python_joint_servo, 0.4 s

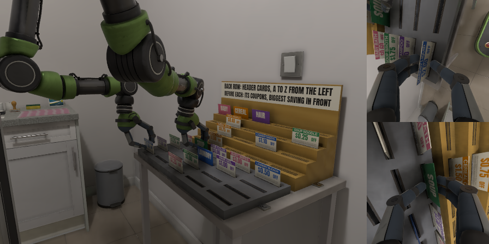R joints -37 22 61 13 -84 35, 545 128 33, 53 14 -84, 85 -10 52, 20, tips 0 -12 145, 12 24 147, -12 25 146. L joints 13 -22 110 8 -98 -14, 370 237 34, 53 -15 -83, -85 -9 -52, 20, tips 0 13 146, 12 -24 146, -12 -24 146. Torso joints 791. Base. Camera 23 -637 305, 50 84 -20, 86 -51 -1
right.servo_j([-0.651, 0.379, 1.071, 0.225, -1.457, 0.617])
right.gripper.move(0.020)
right.move_thumb(0.000, -0.012, 0.145)
right.move_index(0.012, 0.024, 0.147)
right.move_middle(-0.012, 0.025, 0.146)
left.servo_j([0.235, -0.378, 1.912, 0.137, -1.710, -0.247])
left.gripper.move(0.020)
left.move_thumb(0.000, 0.013, 0.146)
left.move_index(0.012, -0.024, 0.146)
left.move_middle(-0.012, -0.024, 0.146)
torso.move(0.791)
base.move(0.000, 0.000, 0.000)

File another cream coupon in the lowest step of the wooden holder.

right.move_thumb(0.000, -0.012, 0.146)
right.move_index(0.012, 0.025, 0.147)
left.gripper.move(0.002)
left.move_thumb(0.000, -0.002, 0.139)
left.move_index(0.012, -0.020, 0.146)
left.move_middle(-0.012, -0.020, 0.146)
